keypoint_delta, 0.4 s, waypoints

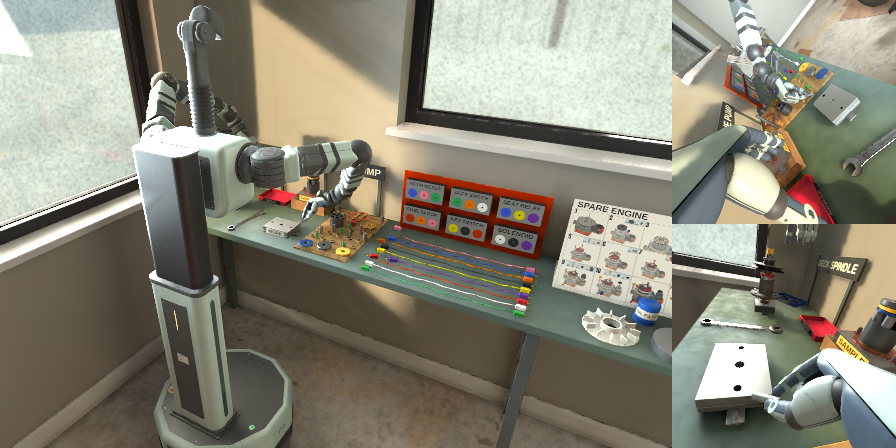R -106 796 1599, -54 80 -27, -47 -2 88, 0, tips 13 32 104, 13 49 105, 6 37 58, -8 35 51. L -350 625 1808, 0 100 0, -92 0 39, 81, tips 13 10 103, 18 -89 104, 3 -89 105, -11 -90 102. Base. Camera 1638, 1 46 89, 100 -2 0

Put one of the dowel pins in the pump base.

R468467477549533536547531535t500504499i501498499m500500500r500499501 L499500499501499501501499501 B500500500
